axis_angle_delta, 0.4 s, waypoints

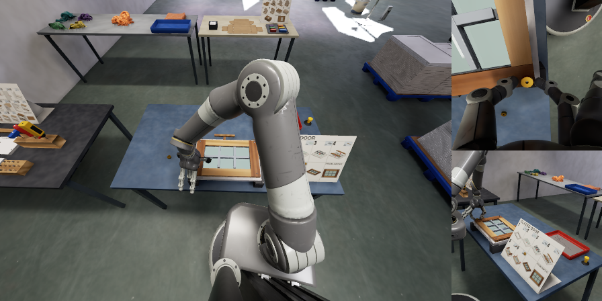R 332 406 922, 0 0 -100, -100 5 0, 31, tips 0 -29 176, 30 125 157, 0 26 178, -30 125 157. Base. Head 11 57. Camera 9 170 1679, 53 10 -84, 19 -98 0

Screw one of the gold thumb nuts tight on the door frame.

position: 0.0 0.0 0.0; rotation: 0.00 0.00 1.00 40.7; gripper: 0.7; thumb: 0.0 0.8 0.0; index: 0.0 0.0 0.0; middle: 0.0 -0.8 0.0; ring: 0.0 0.0 0.1
base: 0.0 0.0 0.0
head: -0.1 0.0
